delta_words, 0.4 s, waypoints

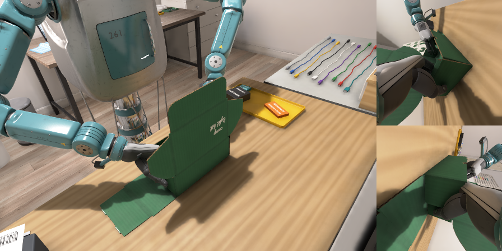R -98 506 443, 56 60 -58, 72 0 69, 0, tips 11 38 124, 22 51 124, 4 51 125. L 38 492 594, 30 88 -37, 66 9 74, 19, tips 15 -32 123, 21 -66 125, 5 -67 124. Base. Camera 537, -5 60 80, 100 8 0

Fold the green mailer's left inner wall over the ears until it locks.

R left 2 down 11 tipnear 2 ccw 1 tipright 1t505519493i498491497m501494497 L right 6 down 1 near 1 tipnear 5 tipright 9 close 18t501488497i499512497m500504499 B500500500
